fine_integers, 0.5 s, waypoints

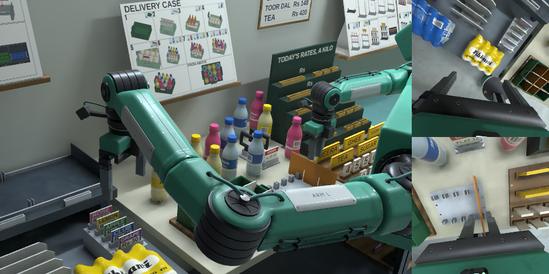R 384 -337 113, 0 0 -100, -34 -94 0, 28. L 601 420 309, 0 0 -100, 0 -100 0, 110. Base. Camera 29 1241 901, 39 -81 -43, -89 -46 7
38432,-33710,11258,30958,-5344,-31,2778,60058,42033,30866,31380,2,-67,11000,0,0,0

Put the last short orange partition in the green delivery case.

38391,-33573,8426,30976,-5413,53,2778,60051,42047,30879,31425,18,-17,11000,9,-2,6
